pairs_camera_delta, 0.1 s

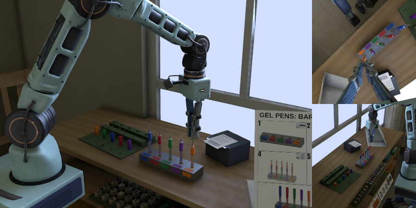R 118 88 1146, 2 94 34, -42 -30 85, 10. Camera 644, -1 -94 -34

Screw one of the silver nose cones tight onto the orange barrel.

position x=+0 y=+2 z=+1 rotation rx=+0.0 ry=+0.0 rz=+0.1 grip=-10
